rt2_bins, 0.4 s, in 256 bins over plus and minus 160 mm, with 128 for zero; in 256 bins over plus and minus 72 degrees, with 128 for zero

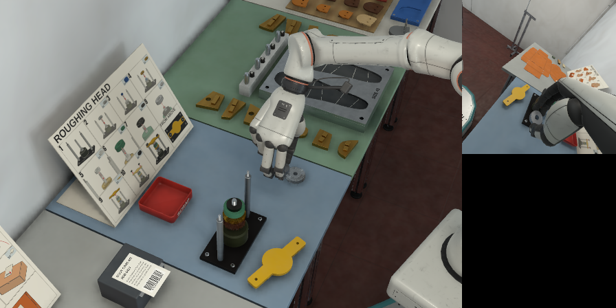R 533 170 188, -1 1 -100, -22 97 1, 28, tips 21 42 176, 33 92 178, 8 91 177, -15 61 79, -31 59 72. Base. Camera -92 1006 1350, 47 -49 -73, -72 -69 0

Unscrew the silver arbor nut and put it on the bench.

0 125 114 57 128 128 103 230 128 128 128 128 128 128 128 128 128 128 128 128 128 128 128 128 128 128
